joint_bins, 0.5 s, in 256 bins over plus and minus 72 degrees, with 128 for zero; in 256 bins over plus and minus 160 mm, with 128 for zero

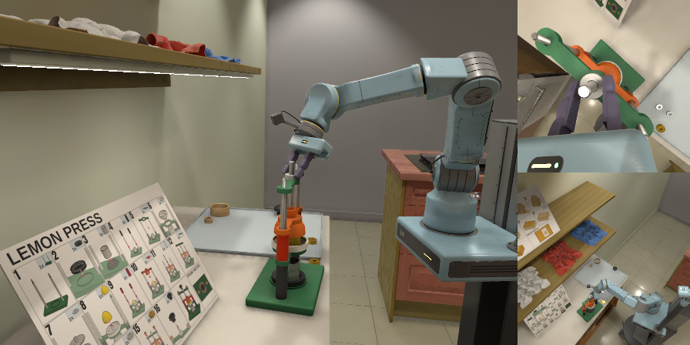R joints -70 47 -79 99 63 67 94, 604 253 292, 49 33 -81, 56 -83 0, 29. Torso joints 598. Base. Camera 733 1178 495, -6 -97 -22, -100 6 1

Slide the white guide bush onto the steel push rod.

128 127 127 127 127 129 129 39 128 128 128 128
